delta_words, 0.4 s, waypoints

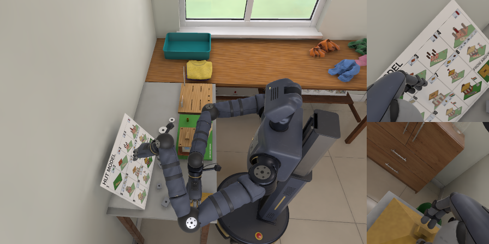R 27 1109 430, 0 100 0, -9 0 -100, 24, tips 15 27 124, 24 67 125, 6 66 125, -10 40 66, -21 39 60. L -194 944 571, 0 100 0, 94 0 -33, 96, tips 15 12 123, 21 -106 124, 4 -106 125, -13 -107 122, -28 -104 102. Base. Camera 1187, -3 77 64, 100 4 0

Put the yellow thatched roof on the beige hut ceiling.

R right 0 close 9t500504500i500496500m500495500r500500500l500500500 L right 0
